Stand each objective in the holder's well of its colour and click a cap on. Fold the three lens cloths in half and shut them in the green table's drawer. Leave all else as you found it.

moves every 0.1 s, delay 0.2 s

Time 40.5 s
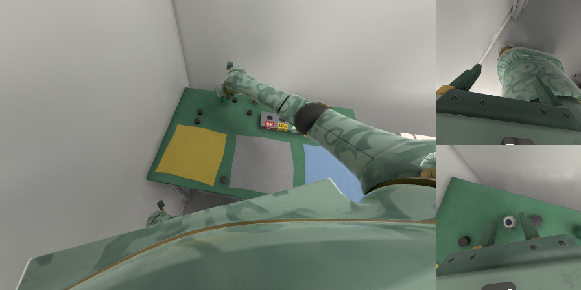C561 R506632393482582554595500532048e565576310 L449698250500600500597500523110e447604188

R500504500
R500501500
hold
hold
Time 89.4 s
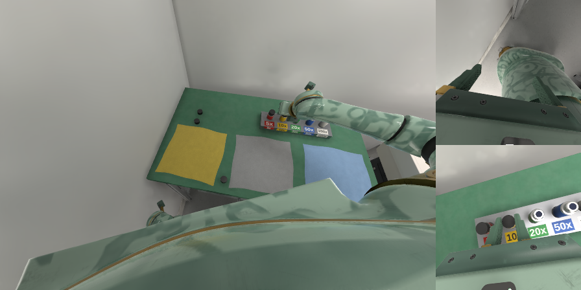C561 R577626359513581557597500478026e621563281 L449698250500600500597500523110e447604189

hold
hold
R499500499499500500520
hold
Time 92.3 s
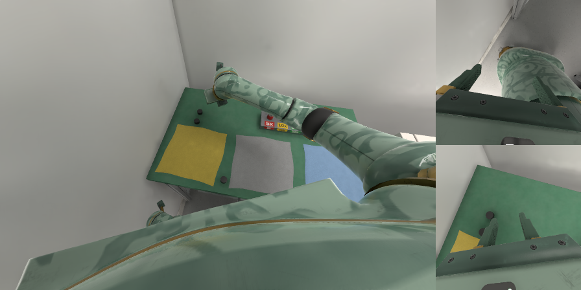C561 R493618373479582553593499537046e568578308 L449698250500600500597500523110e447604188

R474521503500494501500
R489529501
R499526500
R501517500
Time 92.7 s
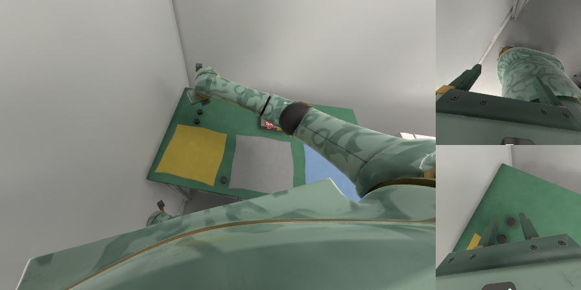C561 R476623376473582550587500549046e553576310 L449698250500600500597500523110e447604188

R501508500
hold
hold
R501500500
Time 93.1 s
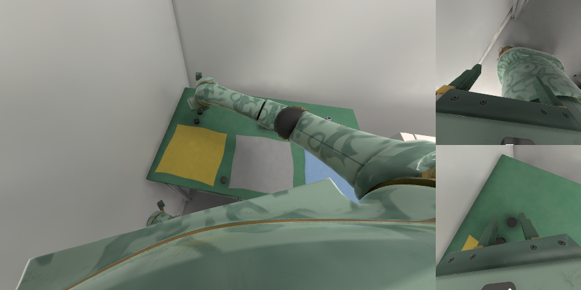C561 R475631376472582550587500549046e551578309 L449698250500600500597500523110e447604188

hold
R501502500
R501503500
R500507500
R500510500
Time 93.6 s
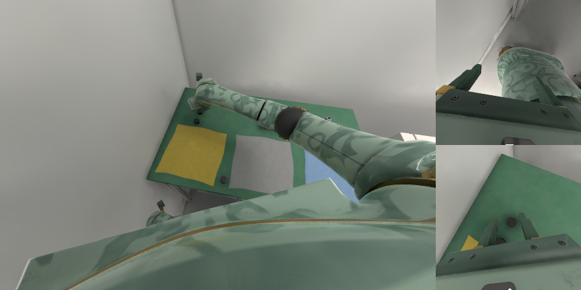C561 R476631376472582550587500549046e551578309 L449698250500600500597500523110e447604188

R501513500
R502514500501500499500
R502513499
R501511499
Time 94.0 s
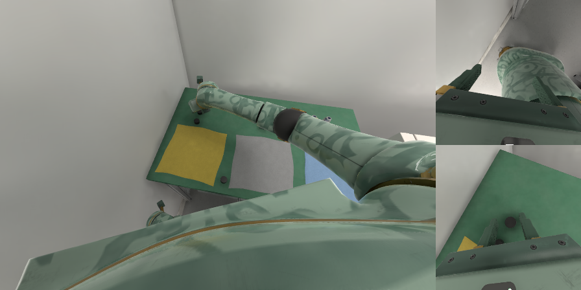C561 R476635376472582550587500549046e550579308 L449698250500600500597500523110e447604188

R500507500
R500504501
hold
hold
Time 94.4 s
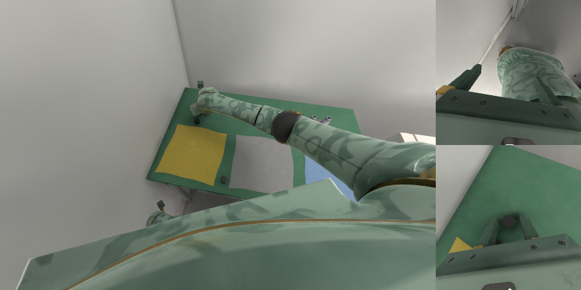C561 R476640376473582550587499549046e549580307 L449698250500600500597500523110e447604188

hold
hold
R500500499500500500460
R500500499500500500460
R501500500500500500469
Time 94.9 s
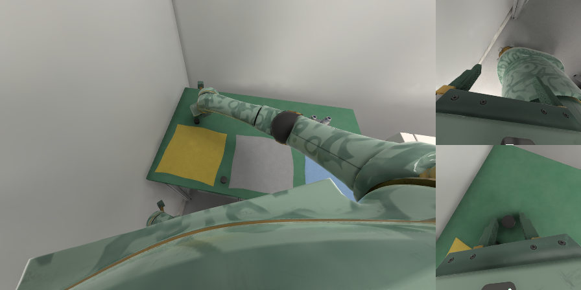C561 R476641376473582550587499549045e549580307 L449698250500600500597500523110e447604188

hold
R500499500
hold
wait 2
R500495500
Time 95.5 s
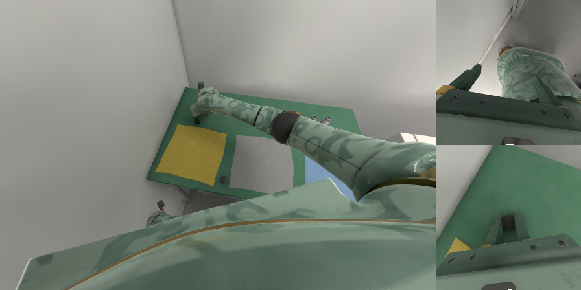C561 R476641376473582550587499549026e549580307 L449698250500600500597500523110e447604188

R500489500
R500478500
R500469500
R500461500
R502459499
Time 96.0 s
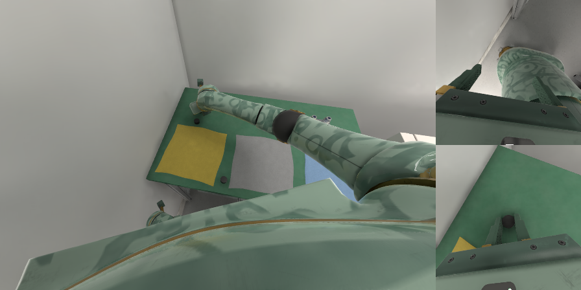C561 R476636376473582550587499549026e550579308 L449698250500600500597500523110e447604188

R510464498500502500500
R520474497500504500500
R533486495500507500500e527505496
R542495494499509500500
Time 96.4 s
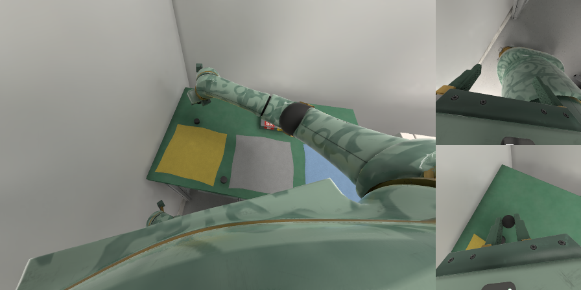C561 R478620376473582551588499548026e555576311 L449698250500600500597500523110e447604188

R546500493500510500500
R546501493500510500500
R546501492500510500500
R547501492499510500500
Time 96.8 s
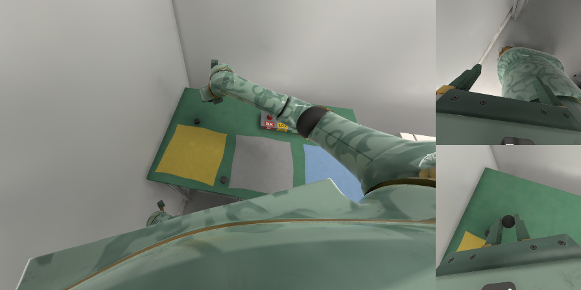C561 R493617373479582554593499538026e568578308 L449698250500600500597500523110e447604188

R548501492499510500500
R547501493499510500500
R547501492500510499500
R547500492500510499500
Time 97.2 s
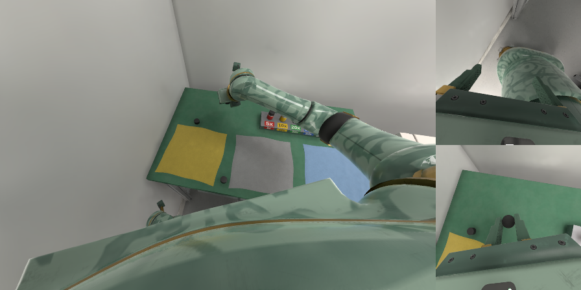C561 R512617370486582556597500524026e583579303 L449698250500600500597500523110e447604188

R547500492500510500500
R547500493500510500500
R547500492500509500500
R547500492499509500500
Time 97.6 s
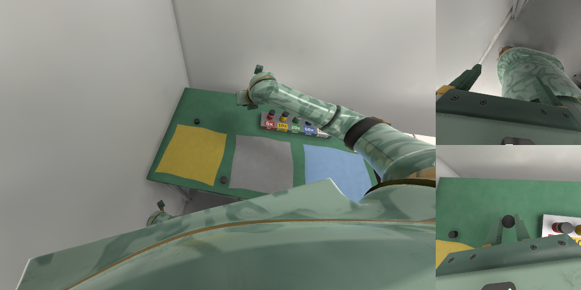C561 R532617367494582558599500510026e597576297 L449698250500600500597500523110e447604188

R546500492499510500500
R546500492500510499500
R546499492500510499500
R546499492500509500500
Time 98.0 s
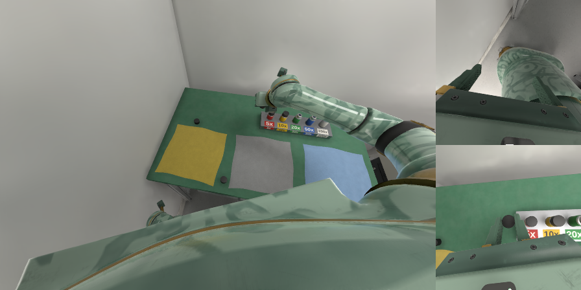C561 R551617363501582557600500497026e610571290 L449698250500600500597500523110e447604188

R546500492500509500500
R546500492500510500500
R546499492500510500500
R544499493500509500500
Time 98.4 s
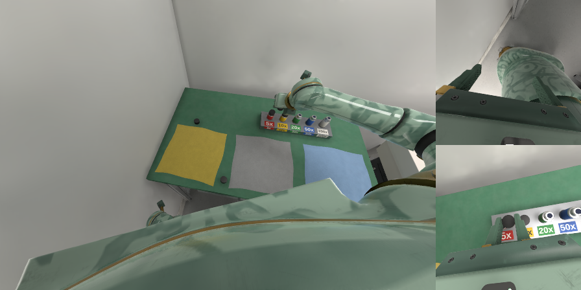C561 R570617360510582557599500483026e620562282 L449698250500600500597500523110e447604188

R537504493500507500500
R526508495500506500500
R514510497
R505509499
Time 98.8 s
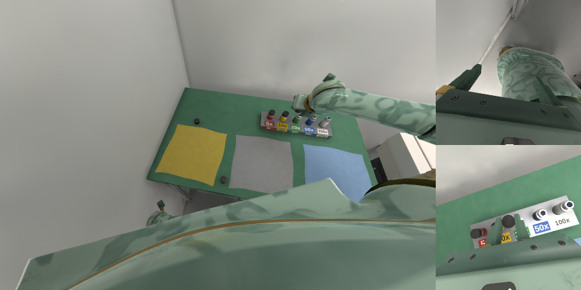C561 R588617357516582555596501471026e627552276 L449698250500600500597500523110e447604188

R501507499
hold
hold
R499499500
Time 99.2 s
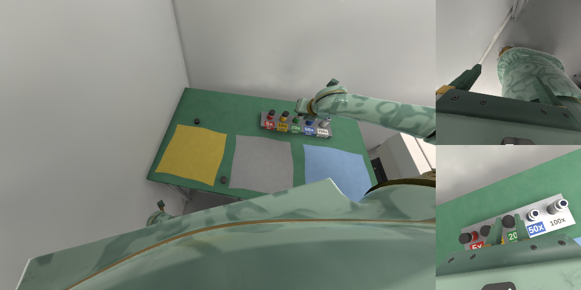C561 R592621356518582555595500468026e628551275 L449698250500600500597500523110e447604188

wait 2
R500500500
R500501500499500500500
R499503500
R499503500
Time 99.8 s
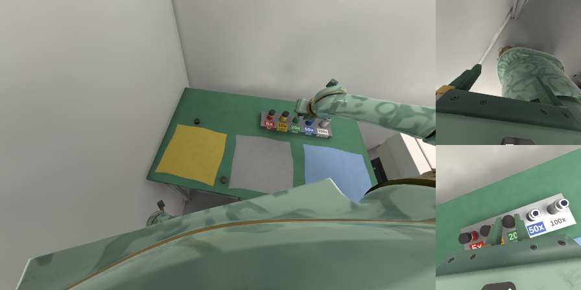C561 R592621356518582555595500468026e628552275 L449698250500600500597500523110e447604188

R500504500
R501504500
R500504500
R500503499
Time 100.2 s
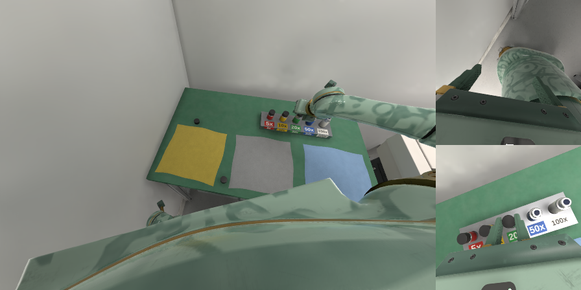C561 R592623356518582554595500468026e627553276 L449698250500600500597500523110e447604188

R500504500
R500504500
R499504500
R499504500
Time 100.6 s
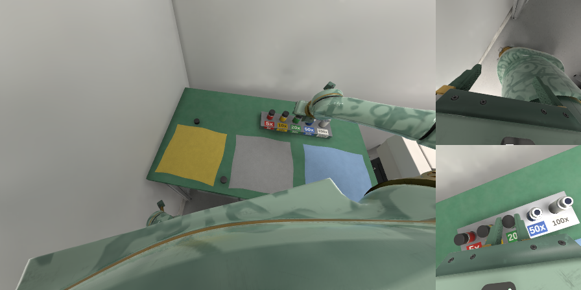C561 R592625356518582554595500468026e627554276 L449698250500600500597500523110e447604188

R500505500
R500506500
R500507500
hold
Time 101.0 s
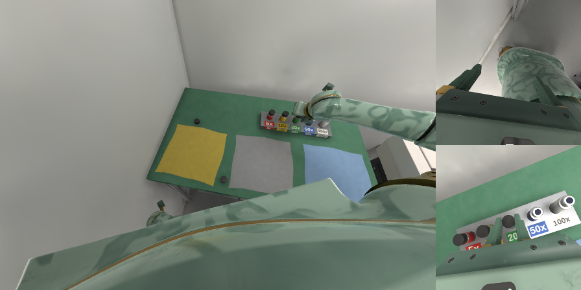C561 R592625356519582555595500468026e627555276 L449698250500600500597500523110e447604189

R500507500
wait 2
R500505500
R500503500
R499501500
R499499500
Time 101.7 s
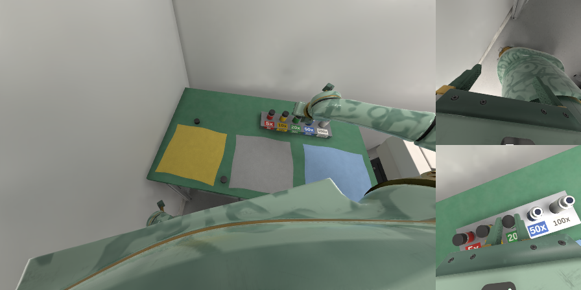C561 R592625356519582555595500468026e627555276 L449698250500600500597500523110e447604189

hold
R500499500500500500500
hold
hold
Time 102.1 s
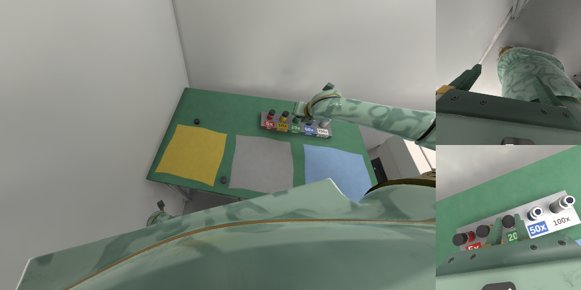C561 R592625356519582554595500468026e627554276 L449698250500600500597500523110e447604188

hold
hold
hold
R499498500
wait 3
R500499500500500500520
hold
hold
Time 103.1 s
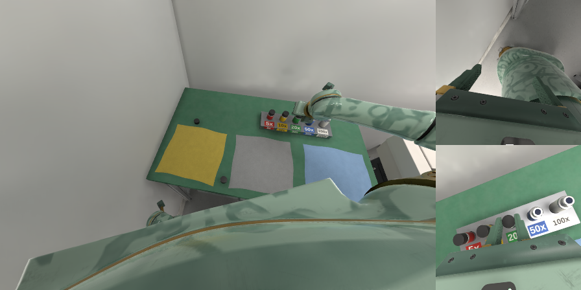C561 R592625356519582554595499468026e627554276 L449698250500600500597500523110e447604188

hold
R500497499
R500492499
R498484500
R493477500
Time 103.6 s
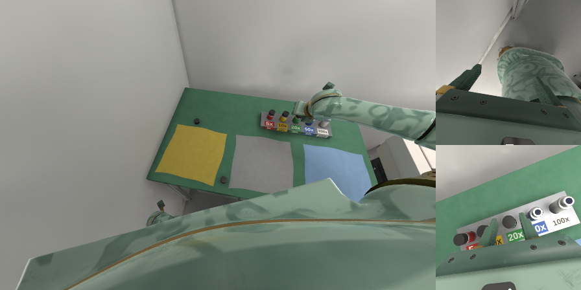C561 R592625356519582554595499468046e627554276 L449698250500600500597500523110e447604188

R483478501500497500500
R468486502500493500500
R455495502500489500500
R449500502500488500500
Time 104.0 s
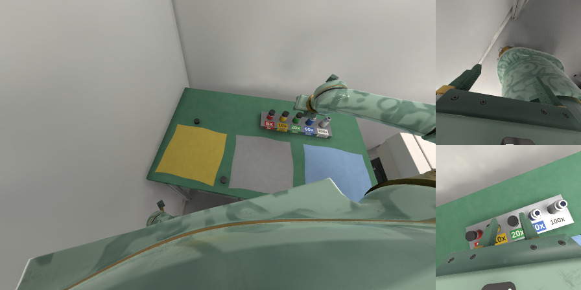C561 R589617356518582554595499469046e627552276 L449698250500600500597500523110e447604188

R447501502500488501500
R447501502500489501500
R447501502500489500500
R447502502500489500500
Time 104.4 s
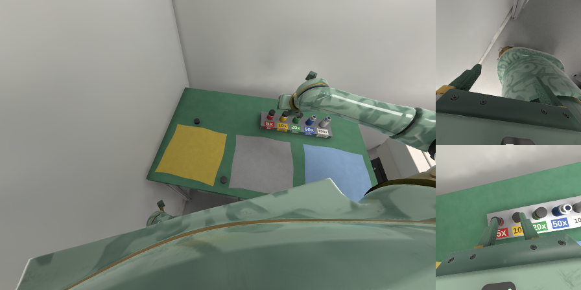C561 R569616357509582556599500485046e621562282 L449698250500600500597500523110e447604188

R447501502500488500500
R448501501500488501500
R447501501501488501500e468520514
R448501501501489500500
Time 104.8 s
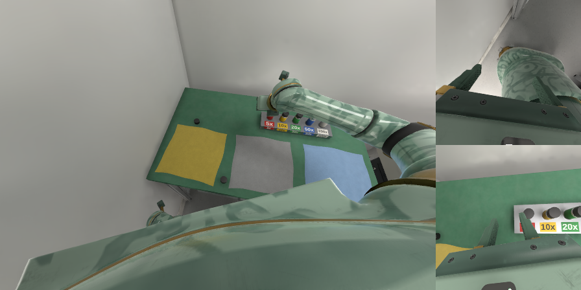C561 R547616358500582557600500501046e609572290 L449698250500600500597500523110e447604188

R447501501500489500500
R447500501500488500500
R448501501500488501500
R448501501500488501500
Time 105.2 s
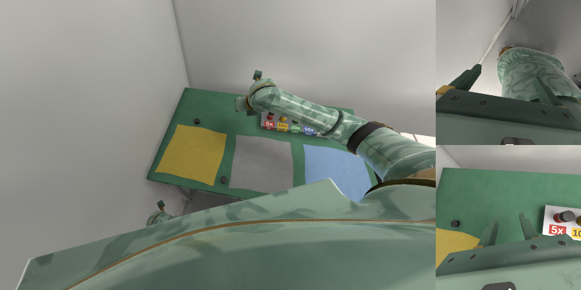C561 R525617359490582556598500518046e595579297 L449698250500600500597500523110e447604188

R448501501500489501500
R447500501500489501500
R448501501501488500500
R448501501501488500500
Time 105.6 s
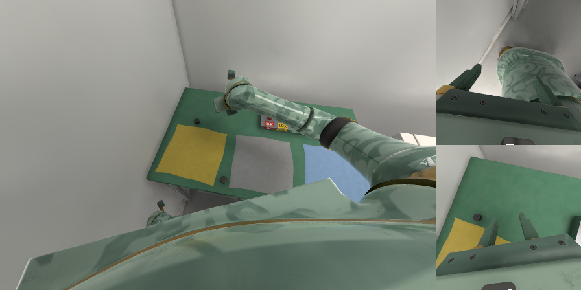C561 R503617360480582553594500534046e580581303 L449698250500600500597500523110e447604188

R451504500500489501500
R458510500500491501500
R471519500500493501500
R486527500
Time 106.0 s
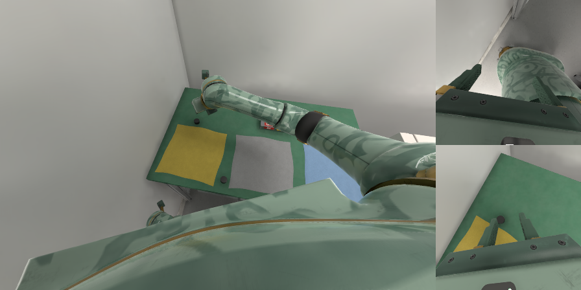C561 R481618361472582550587500549046e564581307 L449698250500600500597500523110e447604188

R496528500
R501522500
R501512500
R501505499
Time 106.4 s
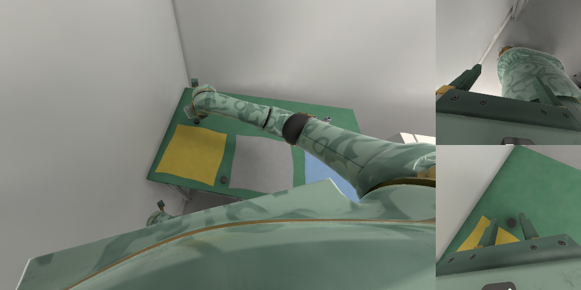C561 R473628361468582548584500555046e557582306 L449698250500600500597500523110e447604188

hold
R501500500
hold
hold
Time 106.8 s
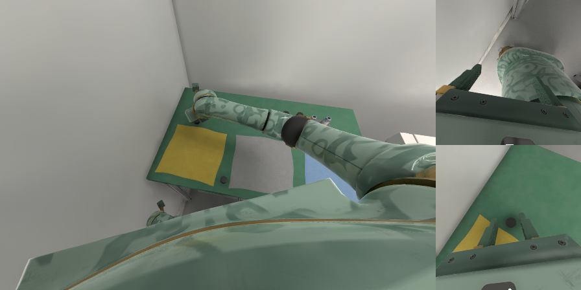C561 R473631361468582548584501555046e557583305 L449698250500600500597500523110e447604188

R500501500
R500503500
R500507500
R501510500
R500512499
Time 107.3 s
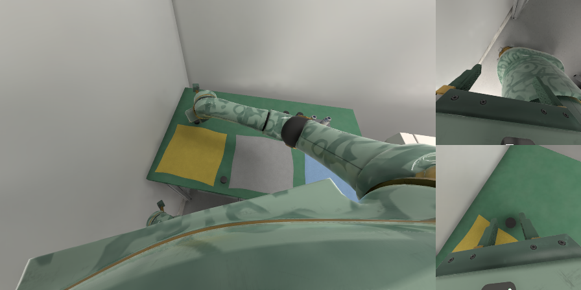C561 R473632361468582548584501555046e557583305 L449698250500600500597500523110e447604188

R500513499
R500513500
R501511500500500499500
R501508500
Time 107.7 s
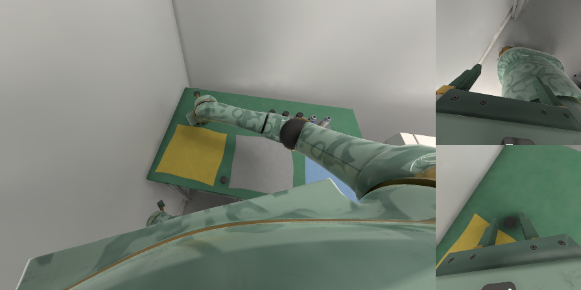C561 R473638361468582548584501555046e556584304 L449698250500600500597500523110e447604188

R500505499
R500502499
hold
hold
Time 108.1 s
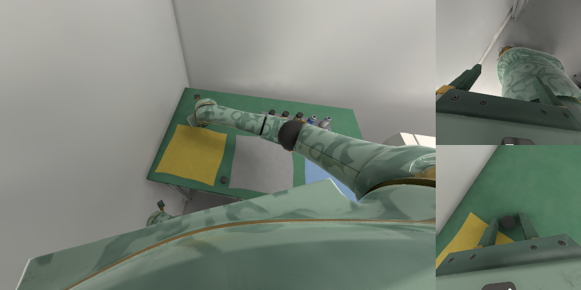C561 R473641361469582548584500555046e555585303 L449698250500600500597500523110e447604188

R500499500500500500460
R500499500500500500460
R500499500500500500466
hold
hold
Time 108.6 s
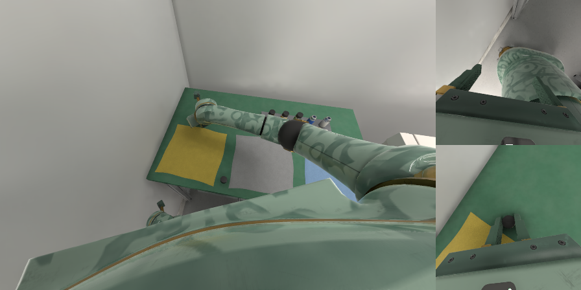C561 R473641361469582548584500555026e555585303 L449698250500600500597500523110e447604188

hold
R500495500
R500488500e502501500
R500477500e504498502
R500468500
R500459500
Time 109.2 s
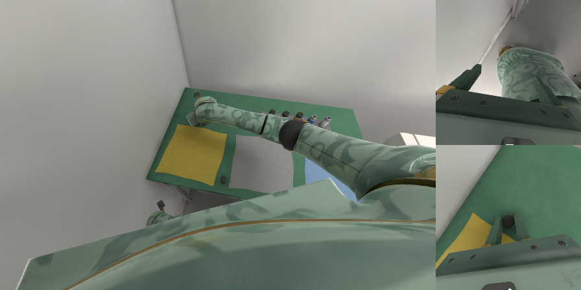C561 R473637361469582548584500555026e555585304 L449698250500600500597500523110e447604188

R502457500
R511463500500502500500
R522474499500505500500
R535486499500508500500
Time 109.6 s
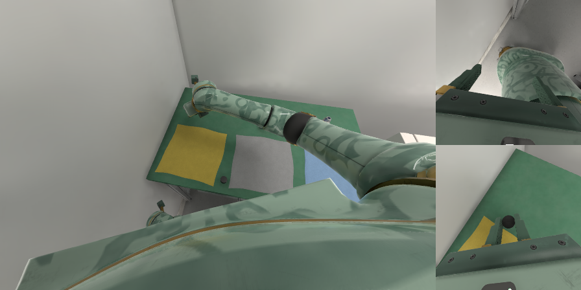C561 R474621361469582548584500555026e558581307 L449698250500600500597500523110e447604188

R544495499500510500500
R549500498500511500500
R550500498500511500500
R550500498500511499500
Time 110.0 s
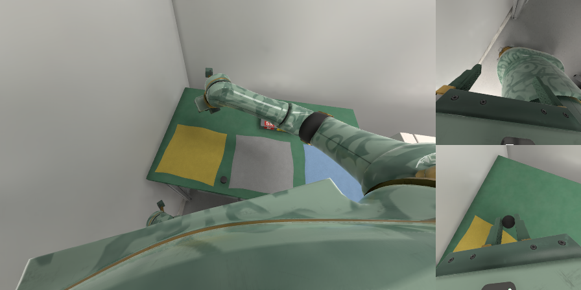C561 R489616360474582552590500545026e568581306 L449698250500600500597500523110e447604188

R550500498500511499500
R550500498500511500500e535498485
R550500498499511500500
R551500498500511499500
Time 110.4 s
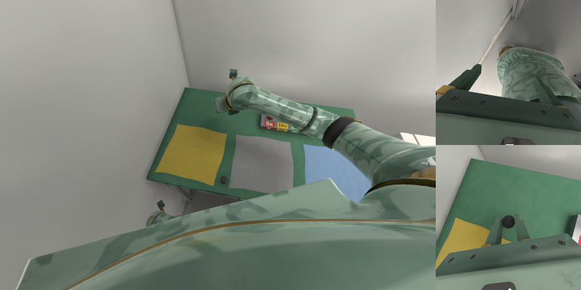C561 R509616359482581555595500530026e583581302 L449698250500600500597500523110e447604188

R550500497500511499500
R550500497500511500500
R549500497500511500500
R549500497500511500500
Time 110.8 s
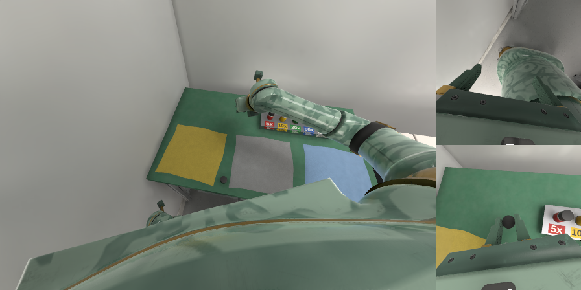C561 R530616358491582557599500515026e598578295 L449698250500600500597500523110e447604188

R549500498500511500500
R549500498500511500500
R549499497500510499500
R549499497500510499500
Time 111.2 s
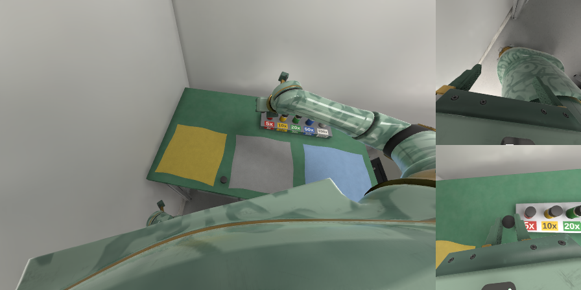C561 R551616357500581558600501499026e611571288 L449698250500600500597500523110e447604188

R549499497500511500500
R549500497500511500500
R549499497500511500500
R549499497499511500500
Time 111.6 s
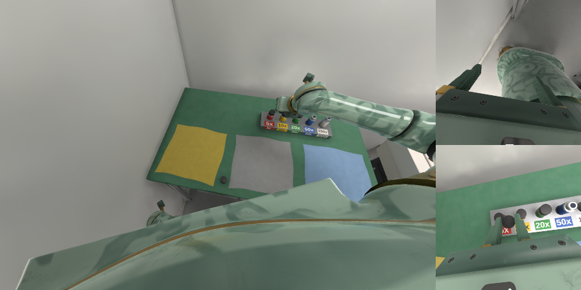C561 R571616355509581557599500484026e622561281 L449698250500600500597500523110e447604188

R549499496499511500500
R548499496500510499500
R547500497500510499500
R539503497500508500500
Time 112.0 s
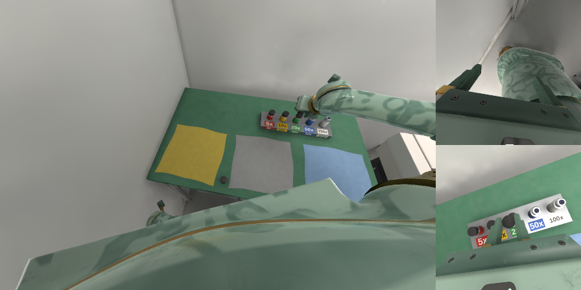C561 R592616354518582555595500469026e629549275 L449698250500600500597500523110e447604188

R529507498500506500500
R515510499500504500500
R505510499
R501506499
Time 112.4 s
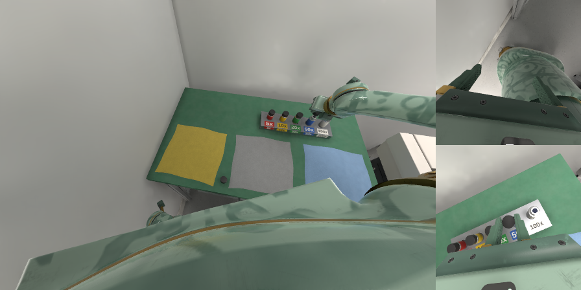C561 R606618353524582553591500459026e631541271 L449698250500600500597500523110e447604188

hold
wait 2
R499500500
hold
R500501500
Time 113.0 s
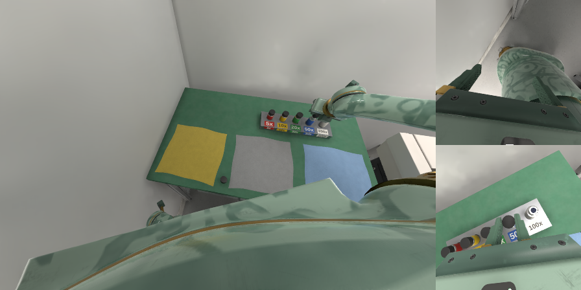C561 R607620353524582552591500458026e631542272 L449698250500600500597500523110e447604188

R500502500
R500503500
R500503500
R500503499
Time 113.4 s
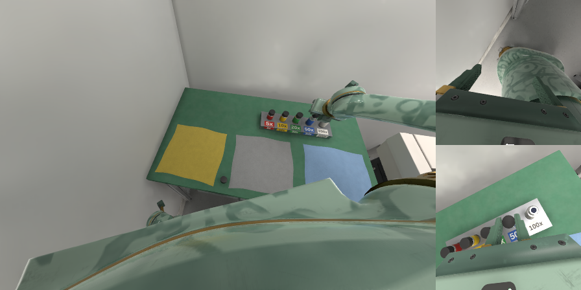C561 R607621353524582552591500458026e631542272 L449698250500600500597500523110e447604188

R500503499
R500504500
R500504500
R500503500
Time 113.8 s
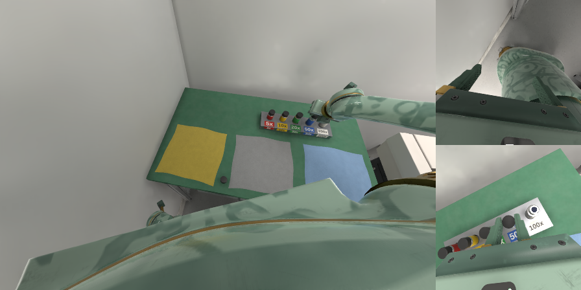C561 R607622353524582552591500458026e631543272 L449698250500600500597500523110e447604188

R500503500
R500503500
R499503500
R499503500
